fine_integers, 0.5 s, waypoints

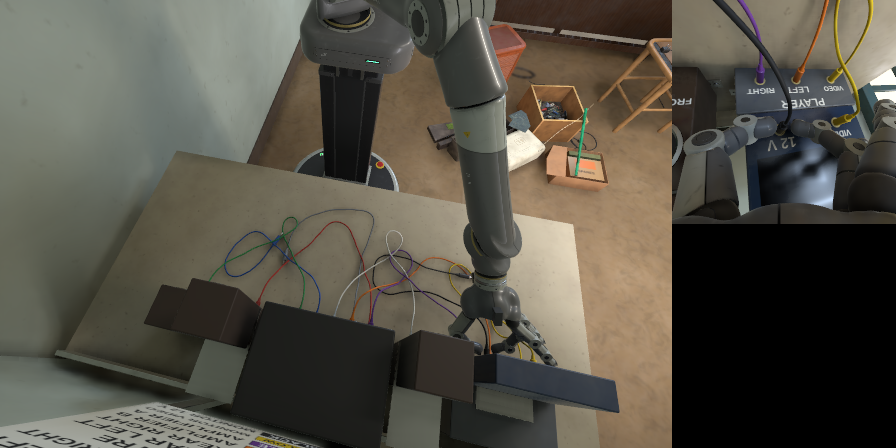R 758 478 112, 65 28 -71, -18 96 21, 16, tips 0 -21 158, 30 117 163, 0 18 159, -30 115 165. Base. Camera 876 158 863, -42 -10 -90, -22 98 0
75836,47828,11151,-1265,23795,3374,1620,0,-2116,15817,3034,11703,16297,0,1834,15905,-3034,11467,16507,0,0,0

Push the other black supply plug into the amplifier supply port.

71977,47746,13993,-1489,23881,3437,2168,0,-2416,15817,3034,12503,15697,0,2113,15996,-3034,12508,15705,-11,0,3
